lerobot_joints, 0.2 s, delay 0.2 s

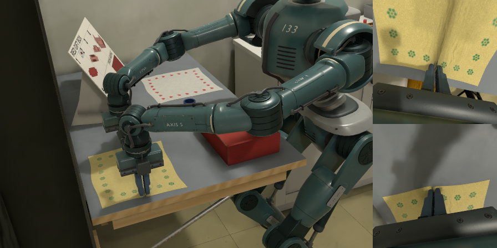R joints 78 15 -81 58 -103 88 -46, 583 -100 793, 1 0 -100, -100 2 -1, 2. L joints 83 17 -91 55 86 -83 -53, 596 132 793, 0 -1 -100, -100 3 0, 5. Torso joints 300. Base. Camera 785 1030 1488, -29 -82 -49, -93 37 -7
{"right_j1.pos": 77.7, "right_j2.pos": 14.9, "right_j3.pos": -81.0, "right_j4.pos": 58.3, "right_j5.pos": -103.2, "right_j6.pos": 88.2, "right_j7.pos": -46.0, "right_grip.pos": 2, "left_j1.pos": 82.5, "left_j2.pos": 17.4, "left_j3.pos": -90.5, "left_j4.pos": 55.3, "left_j5.pos": 86.0, "left_j6.pos": -83.2, "left_j7.pos": -53.4, "left_grip.pos": 5, "t1.pos": 300.0, "forward.pos": 0.0, "left.pos": 0.0, "turn_left.pos": 0.0}

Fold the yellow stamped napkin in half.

{"right_j1.pos": 77.6, "right_j2.pos": 14.8, "right_j3.pos": -81.2, "right_j4.pos": 58.3, "right_j5.pos": -103.4, "right_j6.pos": 88.1, "right_j7.pos": -45.8, "right_grip.pos": 3, "left_j1.pos": 82.3, "left_j2.pos": 17.6, "left_j3.pos": -90.6, "left_j4.pos": 55.7, "left_j5.pos": 85.9, "left_j6.pos": -83.0, "left_j7.pos": -53.3, "left_grip.pos": 0, "t1.pos": 299.8, "forward.pos": 0.0, "left.pos": 0.0, "turn_left.pos": 0.0}
